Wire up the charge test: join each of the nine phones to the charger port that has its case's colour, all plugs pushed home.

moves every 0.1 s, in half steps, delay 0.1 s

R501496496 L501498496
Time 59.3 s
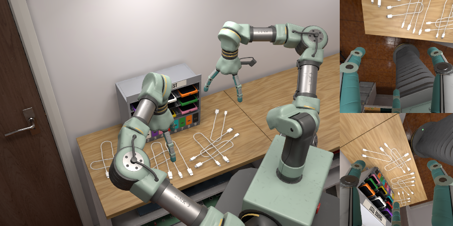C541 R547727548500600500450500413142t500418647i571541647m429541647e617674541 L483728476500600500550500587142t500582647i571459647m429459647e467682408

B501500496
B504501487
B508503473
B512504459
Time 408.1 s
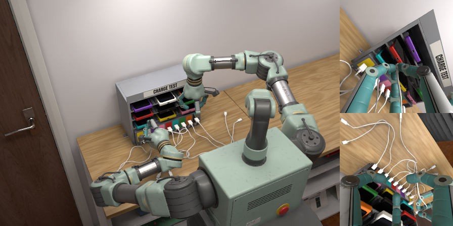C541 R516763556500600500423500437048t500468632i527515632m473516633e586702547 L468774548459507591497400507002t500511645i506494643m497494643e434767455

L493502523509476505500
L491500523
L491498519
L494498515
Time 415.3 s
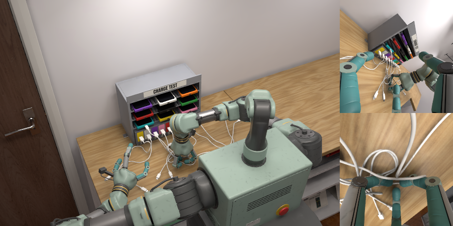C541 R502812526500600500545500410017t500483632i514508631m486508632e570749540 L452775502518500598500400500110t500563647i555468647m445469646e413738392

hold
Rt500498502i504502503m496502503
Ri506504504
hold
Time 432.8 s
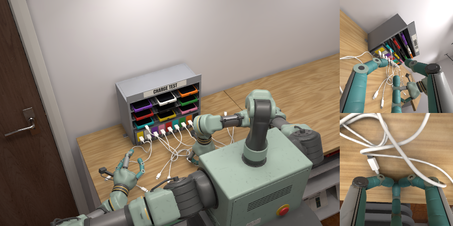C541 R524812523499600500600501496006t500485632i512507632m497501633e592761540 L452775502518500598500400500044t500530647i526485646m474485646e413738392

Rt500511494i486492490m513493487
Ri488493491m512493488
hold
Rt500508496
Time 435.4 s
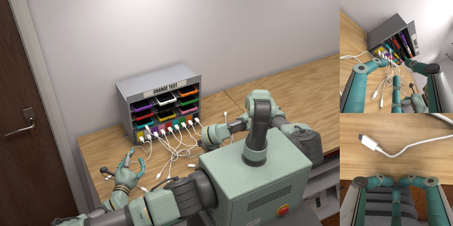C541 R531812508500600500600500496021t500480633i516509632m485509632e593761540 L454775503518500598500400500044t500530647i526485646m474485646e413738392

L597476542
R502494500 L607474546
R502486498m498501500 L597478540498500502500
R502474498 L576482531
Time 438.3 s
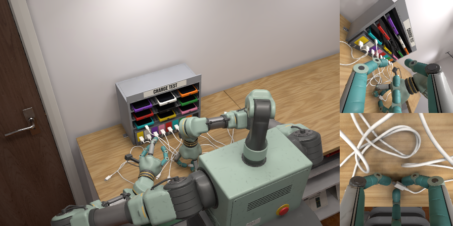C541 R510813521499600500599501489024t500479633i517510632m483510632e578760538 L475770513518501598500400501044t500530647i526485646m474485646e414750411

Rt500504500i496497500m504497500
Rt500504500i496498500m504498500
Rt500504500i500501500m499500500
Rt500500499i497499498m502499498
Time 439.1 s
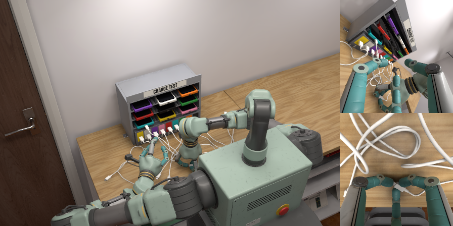C541 R510813521499600500599501489012t500485630i513506631m488506631e578760538 L476770513518501598500400501044t500530647i526485646m474485646e414751411

Ri493497496
R502492498
R502484498 L502498500
R502464498500502500500
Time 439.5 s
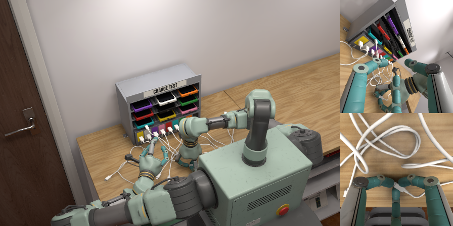C541 R510813521499600500599501489012t500486631i513506631m489506631e578760538 L476770513518501598500400501044t500530647i526485646m474485646e414750411

R502444502500506500500
R503428508500520500500e493444521
R504424515500538500500i492498495m507499496
R503426523500560500500
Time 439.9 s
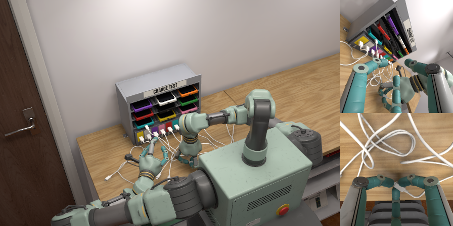C541 R510806521499600500599501486012t500486631i513506631m489506631e577754540 L475770513518501598500400501044t500530647i526485646m474485646e414750411

R502430531498578500500 L502498500
R501436536498592500500
R503438539498598500500 L502496502
R503440539500602500500 L507496505
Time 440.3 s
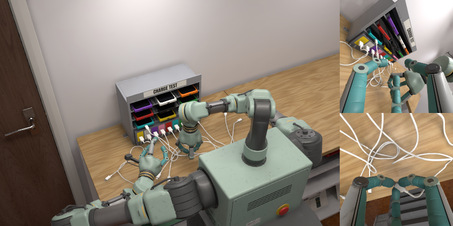C541 R510795526500600500587500451012t500486631i513506631m489506631e578743544 L475770513518501598500400501044t500530647i526485646m474485646e414750411

R502440541500602500500e504428513 L519498509
R502440541500602500500e507428511 L540504518
R503440539498602500500e501432506 L567508526
R503442539500598500500 L592512533
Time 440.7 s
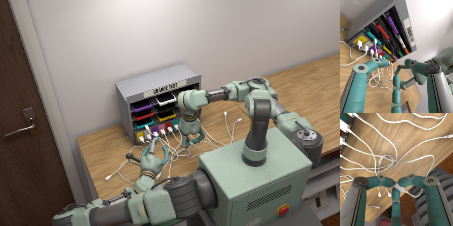C541 R510786532500600500548500413012t500486631i513506631m489506631e579730547 L477770514518501598500400501044t500530647i526485646m474485646e414752413

R503442537500594500500 L612512538
R504454531500580500500 L620516539
R503464523500560500500 L618516535e569584609
R502476512500538500500t500501499i491498494m507500496 L599512528
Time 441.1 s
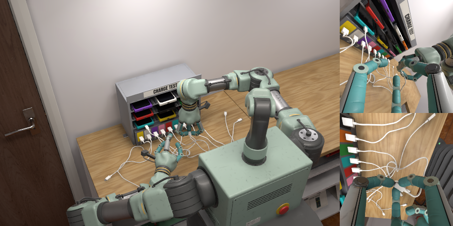C541 R510778538500600500499500400012t500486631i513506631m489506631e580719548 L492773520518501598500400501044t500530647i526485646m474485646e421764428

R501484506500520500500 L576508519
L547504511
L526500504
hold
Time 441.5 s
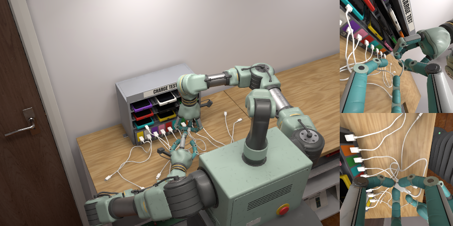C541 R510775540500600500482500402012t500486631i513506631m489506631e580716547 L506775524518501598500400501044t500530647i526485646m474485646e430773440

hold
hold
R504498501508500499500
R503498505514500498500
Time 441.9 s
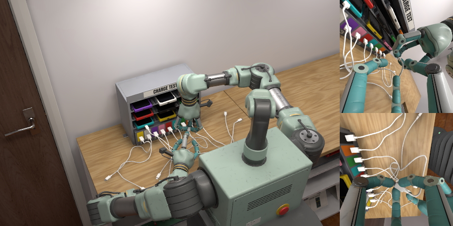C541 R510775540500600500482500402012t500486631i513506631m489506631e580716547 L507775524518501598500400501044t500530647i526485646m474485646e431774441

R505498505521500497500
R505498507523500495500
R503498505519500497500
hold
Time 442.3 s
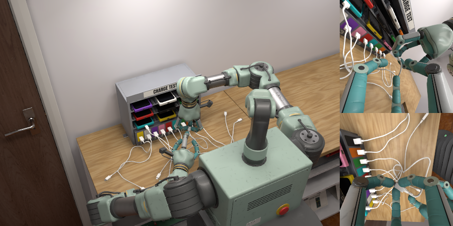C541 R511775542502599510482510402012t500486631i513506631m489506631e579714547 L507775524518501598500400501044t500530647i526485646m474485646e431774441

hold
hold
hold
L507494521493500503500t500494499i497502500m504502500
Rt500501500i490498494m508500496 L512492544485500508500
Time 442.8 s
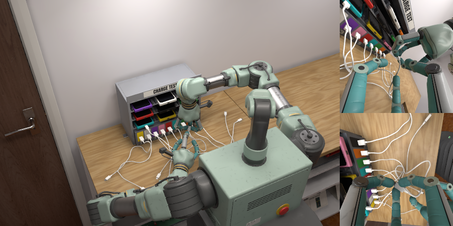C541 R510775542503599513482514403012t500486631i513506631m489506631e578713547 L507775525518501598500400501044t500530647i526485646m474485646e431774441

L516488557482498510500t500495500i497502500m504502500
R504498499 L516490557482498510500t500496500i496502500m504503500
L514494546t500496500m504503500
L509496534t500495500i497502500m504502500
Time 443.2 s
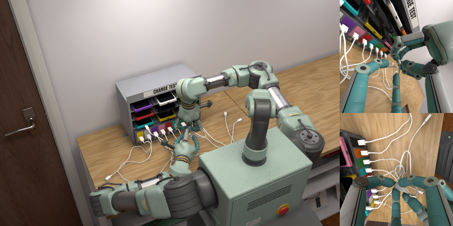C541 R510775542503599513482514403012t500486631i512506631m489506631e578713547 L508774532518509598504400508034t500524646i523487646m478487646e433771449

L507498521t500496500i497502500m504502500
L504498513t500496500i497502500m504502500
Lt500496500i496502500m504502500
Rt500504498i492496496m508496496 L503498505t500496500i496502500m504502500
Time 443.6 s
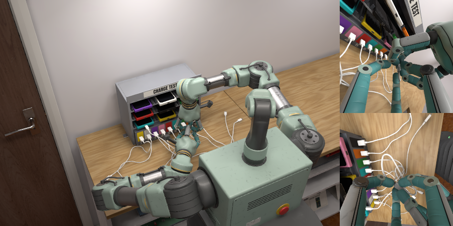C541 R511775542503599513482514403012t500486631i512506631m489506631e578713547 L509774537517512598506401511023t500518646i519489646m483490646e435770454

L502498502t500496500i496502500m504502500
Lt500501500i496502500m504503500
Lt500501500i496502500m505503500
Rt500505497i491497495 Li496502500m506504499
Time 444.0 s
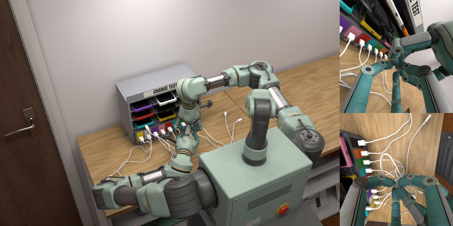C541 R511775542503599513482514403011t500486632i512505631m488505631e578713547 L510774537517512598506401511018t500515647i515491646m484491647e435770454

Li496503500m507504499
Li496503500m502501499
Lt500494498i494504497m509505495
Lt500482491i480512486m524513484
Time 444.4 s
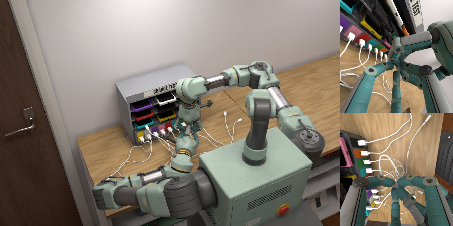C541 R511775542503599514482514403011t500486632i512505631m488505631e578713547 L510774537517512598506401511015t500517647i511493647m486492648e435770454

Lt500470481i468519470m538521467
Lt500464472i465522459m544525453
Lt500466474i472521466m542525455
Lm539523457
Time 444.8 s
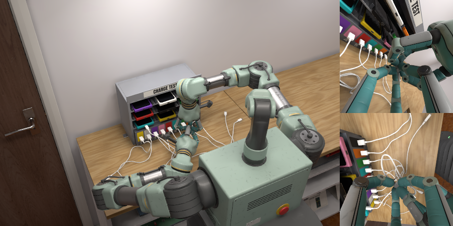C541 R511775542503599513482514403011t500486632i512505632m488505632e578713547 L510774537517512598506401511003t500512645i500495641m491494645e435770454

Rt500505497i491496495m510496494
Rt500502498i494498496m506498496
Rt500495500i503503499m498503499
Rt500489502i509507500m491507500
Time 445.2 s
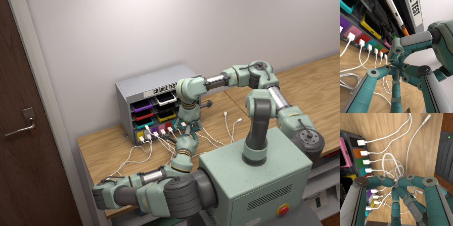C541 R511775542503599513482513403011t500486632i512505632m488505632e578713547 L510774537517512598506401511003t500512645i500495641m491495645e435770454

Rt500488503i511508502m490508501
Rt500492501i512509502m490507501
Ri509507502m495503500 Lt500471479i475520472m536520464
Ri506506501m499501500 Lt500475484i480517479m531517472
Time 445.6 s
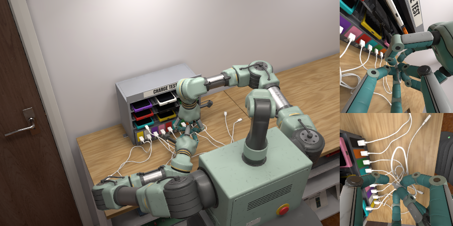C541 R511775542503599513482514403036t500474634i522512632m478513633e578713547 L509774537517512598506401511002t500512644i500494641m491496645e435770454

Lt500476485i481517481m530517474
hold
Ri500501501
Ri499500501
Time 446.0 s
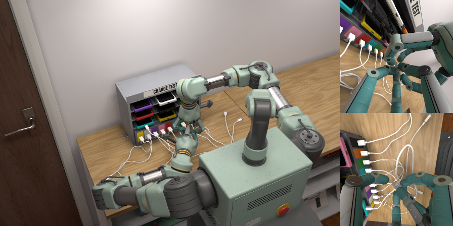C541 R511775542503599513482514403040t500474633i527516633m478513632e578713547 L509774537517512598506401511003t500512645i500494641m491496645e435770454

Ri498500501
Ri497499500
Ri496499500
Ri496499499
Ri496499499
hold
Ri496499499
Ri496499498
hold
Lt500473482i478518477m533518469
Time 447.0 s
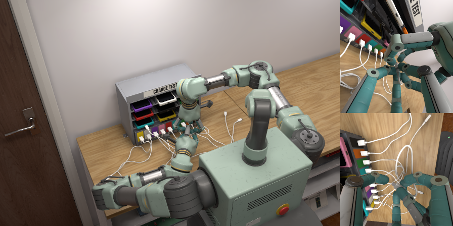C541 R511775542503599513482514403037t500474633i523512633m478513632e578713547 L509774537517512598506401511003t500512645i500494641m491496645e435770454

Lt500470478i475520471m536520463
Ri497501499 Lt500467475i472522466m539522457
Lt500468476i473521468m538521459
Lt500473481i477519476m534519468
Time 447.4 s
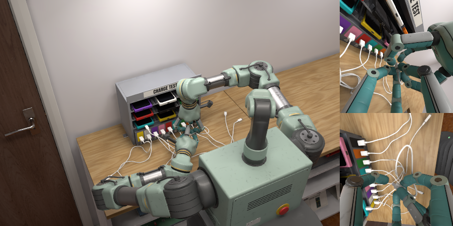C541 R511775542503599513482514403036t500474633i522512632m478513632e578713547 L509774537517512598506401511002t500512645i500494641m491496645e435770454

L504498499501500492500t500472480i476519474m535519466
L504500499505500480500t500469477i473521469m538521461
Ri497502500 L506502499508502459500t500467475i472522466m539522457
L506504499513502439500e514548458
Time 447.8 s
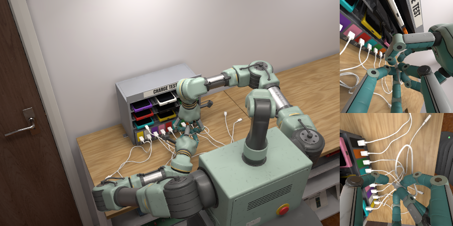C541 R511775542503599513482514403036t500474633i523512632m478513632e578713547 L510774537518510598500401510002t500512645i500494641m492496645e435770453

L508506499517502424500
L510506499518500418500
Ri496504500 L510504499517500426500m538522458
L510502499512502441500
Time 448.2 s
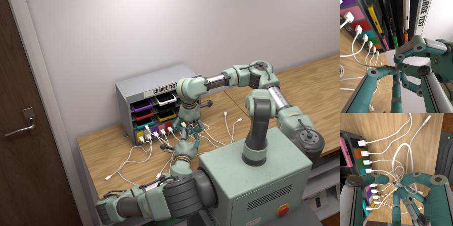C541 R511775542503599514482514403036t500474633i524511632m478513632e578713547 L510776537519495598463407503002t500512645i500494641m492496645e438780445

L508498501509502463500
Ri495506500
L506494501503500490500
Ri495507500
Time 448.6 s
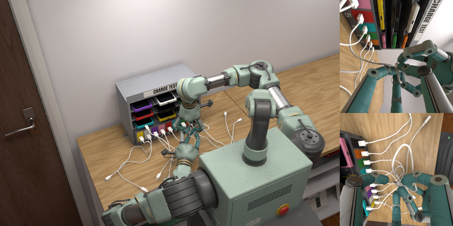C541 R511775542503599513482514403037t500474633i524511632m478513632e578713547 L511776537518487598445417499002t500512645i500494641m492496645e443787440

hold
Ri494507500
Rt500503500i494505500m502498500
R497506492501506490500t500505500i494501500m504497500
R493514489505512479500i495500500
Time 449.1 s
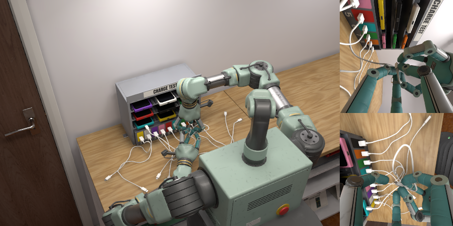C541 R511775542503599513482514403035t500475633i524511632m478513632e578713547 L511776537517487598444417499002t500512645i500494641m492496645e443787440

R492514489505512479500t500504500i495500501m504498500
R493510491t500503500i494502501m504498500
R497506493503504494500t500503500i493503501m504498500
Rt500503500m504497500
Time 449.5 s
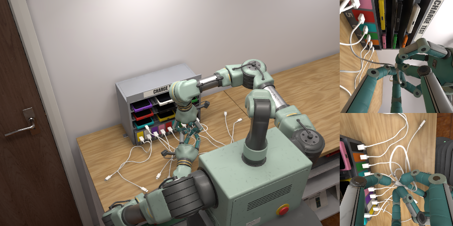C541 R510776541514598515479518404027t500480633i524506632m483510633e571710545 L510777537517487598444417499002t500512645i500494641m492496645e443787440

Rt500504500i492504501m504497500
Rt500504500m505497500
Rt500504499i492504500m505498499
R499502496500502500500t500498500i491504500m506497499
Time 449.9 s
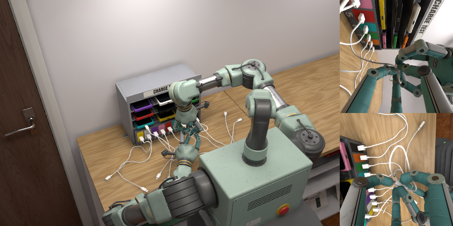C541 R511776541514598516479518404022t500484633i524505633m485508634e571709544 L511777537517487598444417499002t500512645i500494641m492496645e443787440

Rm506497499
Rm506497499
Ri490504499m507497498
Ri490504499m508497498
Rm508497498
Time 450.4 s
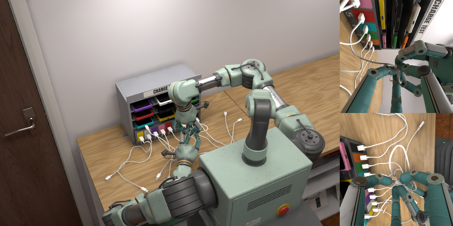C541 R510776541515598515479518404021t500482633i524504634m488506636e570709544 L511777537517487598444417499002t500512645i500494641m492496645e443787440

Ri494506499m508497497
Rm509496497
Rt500502499i491505498m506498496
Rt500501499i493506499m504499497
Rt500505500i490504500m504499497
Rt500505500
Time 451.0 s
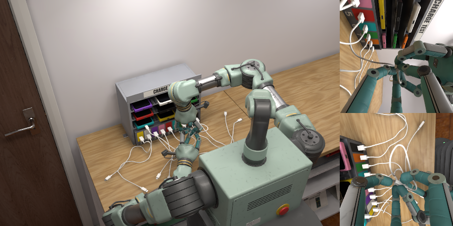C541 R510776541515598515479518404021t500483632i525504633m489505635e570709544 L511777537517487598444417499002t500512645i500494641m492496645e443787440

R502498498500500500500t500499500
Rt500499499i490504499m504499497
Ri489504499
hold
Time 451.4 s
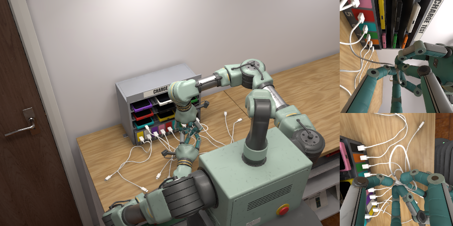C541 R511776541515598515479518404020t500483633i524504634m488505635e570709544 L511776537517487598444417499002t500512645i500494641m492496645e443787440

Ri490503499
Rt500494500i497506499m491507497
Rt500488500i502510498m484512495
Ri503512498m483513495
Ri503512499m489507498
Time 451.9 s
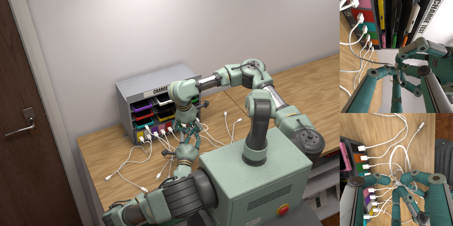C541 R511776542515598515479518404038t500473633i526507631m476514631e570709544 L511776537517486598444417499002t500512645i500494641m492496645e443787440

Ri501512500m498501501
Ri500513501m502498502
Ri499513502
Ri499514503
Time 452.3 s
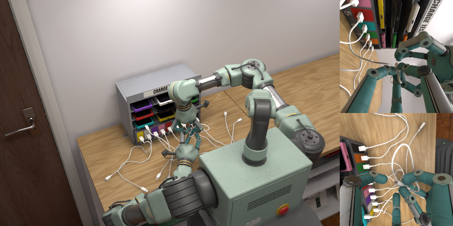C541 R511776542515598516479519404044t500471633i527509630m473516632e571709544 L511776537518486598443418499002t500512645i500494641m492496645e443787440

Ri498515503
Ri499513503
R499500490497500504500i498514503 L501492504501500504500
R499502490493500507500i498514503 L501492506502498514500
R501502490486500512500i498515503 L501490506502498531500
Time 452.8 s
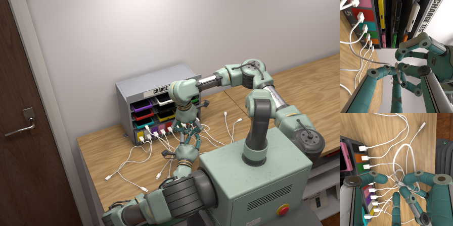C541 R511776542514598515480518404043t500471633i527511631m474515632e571709544 L511776537518487597444417499002t500512645i500494641m492496645e443787439

R501502492479498519500i497515503 L501488506503496553500
R503500494475496523500i497516502 L499484508504496573500
R503498494477496523500i496516502 L499484508505496590500
R503496494481498518500i495516501 L499484508504498596500e461422559
